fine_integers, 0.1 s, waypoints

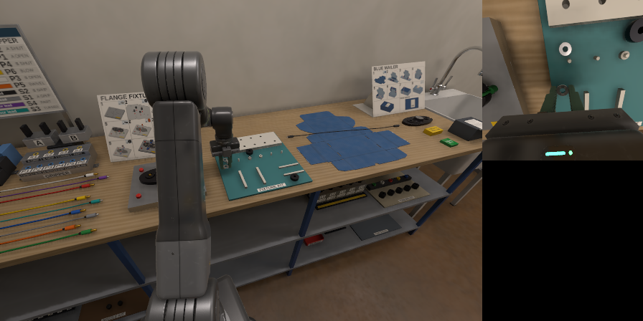R 541 -283 47, 0 0 -100, -18 -98 0, 23. Camera -91 -40 627, 69 -35 -63, -45 -89 0
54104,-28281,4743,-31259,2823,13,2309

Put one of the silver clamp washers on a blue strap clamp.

55236,-26135,9287,-31343,2671,30,1235
